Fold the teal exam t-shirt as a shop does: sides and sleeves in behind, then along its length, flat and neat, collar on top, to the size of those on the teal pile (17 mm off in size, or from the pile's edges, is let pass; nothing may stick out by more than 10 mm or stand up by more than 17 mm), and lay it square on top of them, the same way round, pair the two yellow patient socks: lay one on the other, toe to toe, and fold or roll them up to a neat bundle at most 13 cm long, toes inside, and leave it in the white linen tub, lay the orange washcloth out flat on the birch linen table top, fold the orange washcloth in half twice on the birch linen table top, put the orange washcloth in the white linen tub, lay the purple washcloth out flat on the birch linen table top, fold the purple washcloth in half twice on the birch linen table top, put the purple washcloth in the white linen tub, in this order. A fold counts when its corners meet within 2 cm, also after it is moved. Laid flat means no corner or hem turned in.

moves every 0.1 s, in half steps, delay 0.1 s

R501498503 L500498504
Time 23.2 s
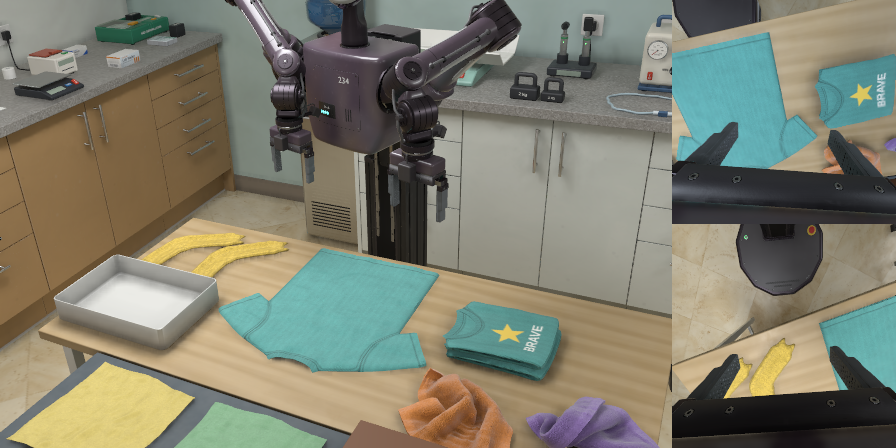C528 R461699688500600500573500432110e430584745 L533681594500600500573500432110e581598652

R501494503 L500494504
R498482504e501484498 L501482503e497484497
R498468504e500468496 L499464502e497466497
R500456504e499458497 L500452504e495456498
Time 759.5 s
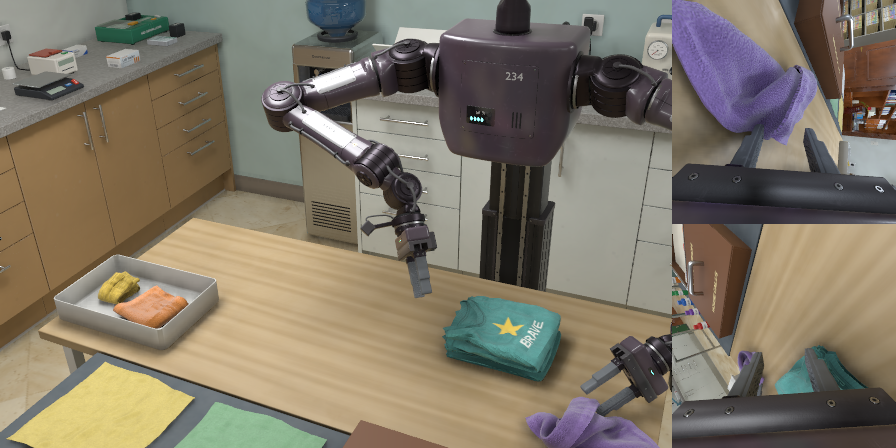C528 R532709557513577437484564575050e463636647 L604737506415547475449415512048e686637555

L494498499
hold
hold
hold
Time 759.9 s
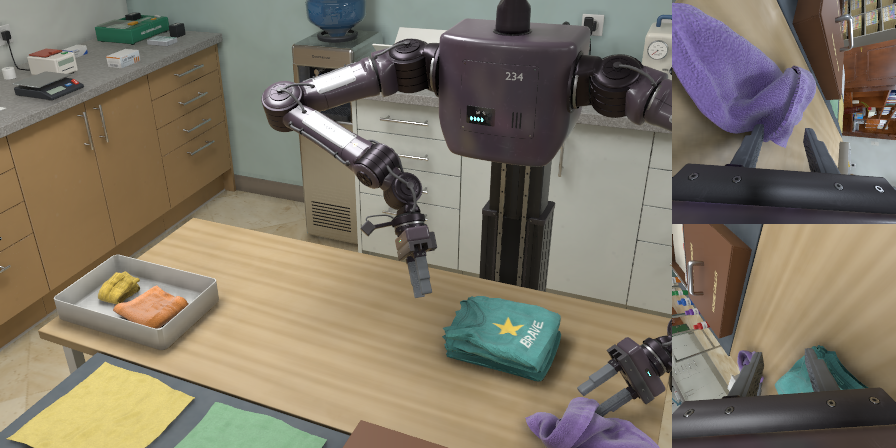C528 R532709557513577437484564575050e463636647 L602737506415547475449415512048e685637555

L498498504500500500495
hold
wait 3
L499498502500500500495
hold
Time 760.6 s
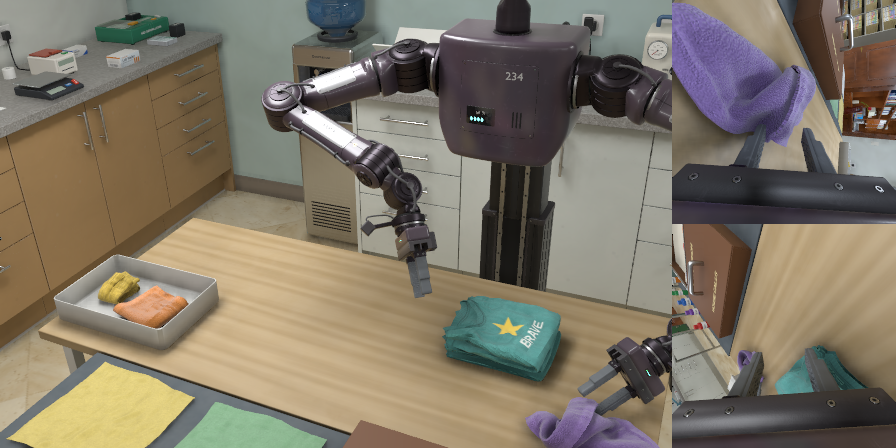C528 R532709557513577437484564575050e463636647 L602737506415547475449415512039e685637555

L499498502500500500495
hold
L501498503498500499495
hold
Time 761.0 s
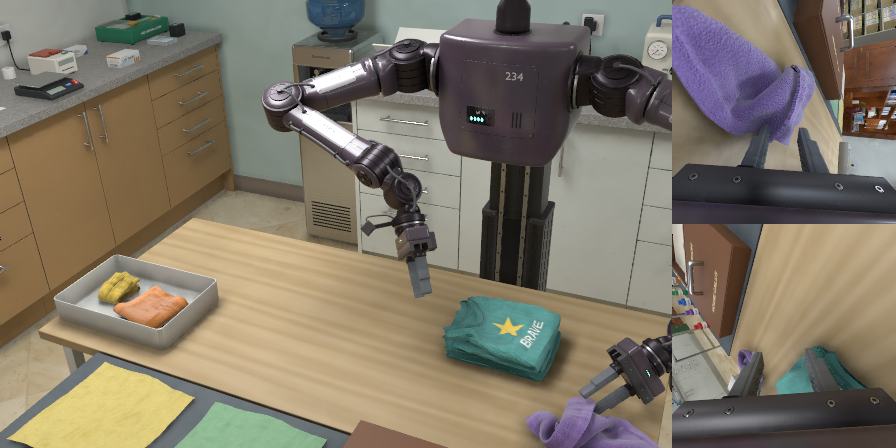C528 R532709557513577437484564575050e463636647 L602737506415547475449415512029e685638555

L499498502500500500495
hold
L498498504500500500495
hold
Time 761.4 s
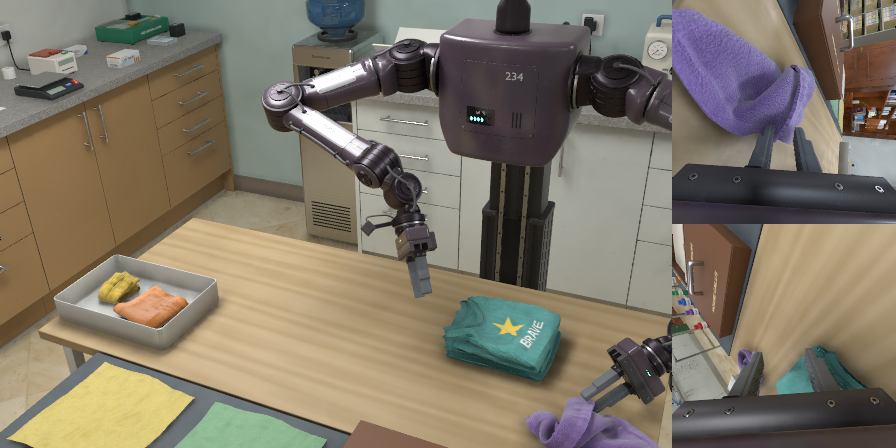C528 R532709557513577437484564575050e463636647 L602737506416547475449415512019e685638555

L501498503500500500495
hold
L499498502500500500496
hold
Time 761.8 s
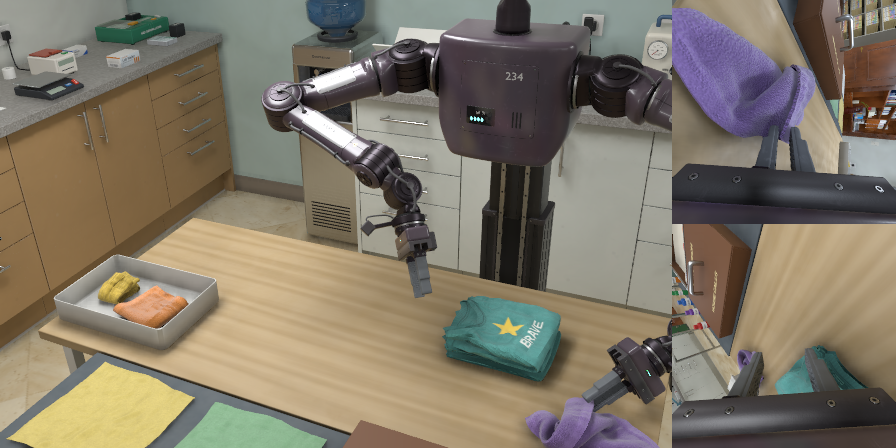C528 R532708557513577437484564575050e463636647 L602737506415547475449415512009e685637555

L498498504500500500497
hold
L499498502498500499497
hold
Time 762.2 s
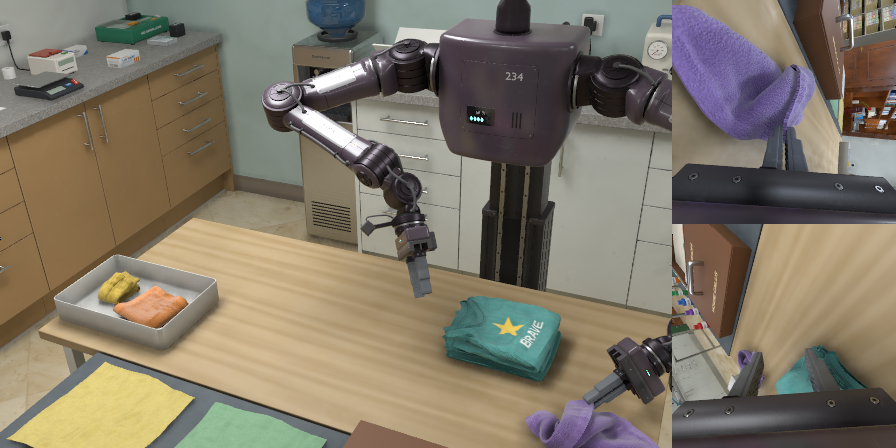C528 R532709557513577437484564575050e463636647 L602737506416547475449415512003e685638555

hold
L499498502500500500504
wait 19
L499482502496500498500
L498468499493500495500
L497458497494500493500
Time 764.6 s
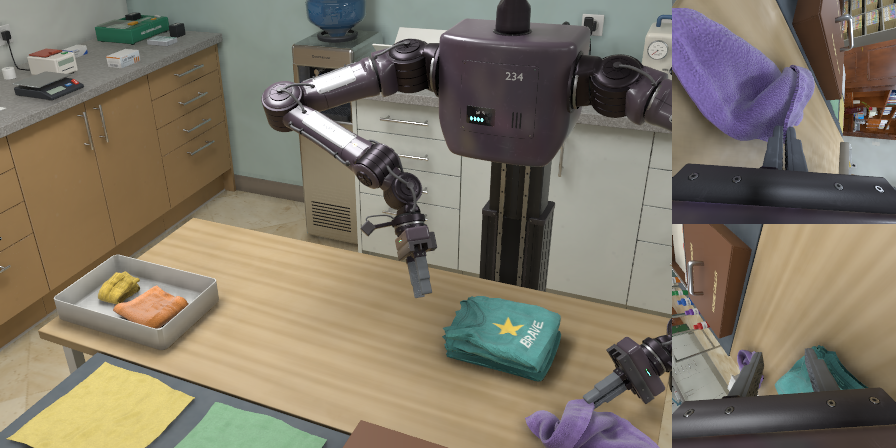C528 R532709557513577437484564575050e463636647 L602736505416547474448415513003e686637555

L497454497492500492500
L496452494491500492500
L496448494491500492500
L494444493489502491500
